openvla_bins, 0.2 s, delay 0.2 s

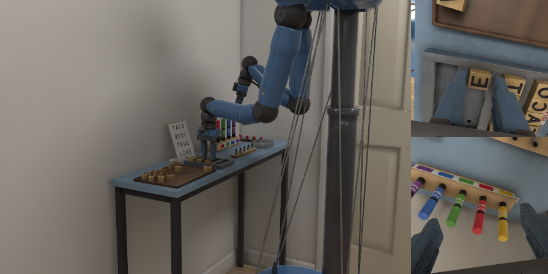R 156 -147 2442, -24 89 38, -11 36 -93, 94. L 15 85 2170, 0 98 19, -86 -9 49, 33. Base. Camera 531, 0 -98 -18

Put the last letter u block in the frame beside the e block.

128 128 128 128 128 128 255 108 126 112 128 126 128 89 128 128 128
